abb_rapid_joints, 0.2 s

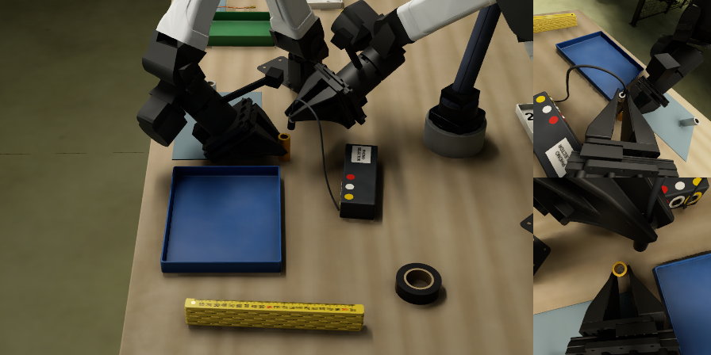R joints 8 23 118 66 59 46, 248 -158 26, -45 46 -76, 72 69 -1, 19. L joints 87 28 103 24 149 -110, 253 -123 112, 87 -16 -47, -11 -99 13, 11. Camera 1030 696 884, -52 -59 -62, -75 66 -1
T_ROB_R: MoveAbsJ [7.6,23.4,118.0,65.6,58.7,46.4], vmax, fine, tool0;
T_ROB_R: g_MoveTo 19.3;
T_ROB_L: MoveAbsJ [86.5,28.3,103.1,24.1,149.1,-109.6], vmax, fine, tool0;
T_ROB_L: g_MoveTo 10.7;

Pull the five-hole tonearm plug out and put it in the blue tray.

T_ROB_R: MoveAbsJ [7.6,23.4,118.1,65.8,58.7,46.2], vmax, fine, tool0;
T_ROB_R: g_MoveTo 9.3;
T_ROB_L: MoveAbsJ [83.1,24.0,105.7,25.9,143.9,-105.7], vmax, fine, tool0;
T_ROB_L: g_MoveTo 6.9;
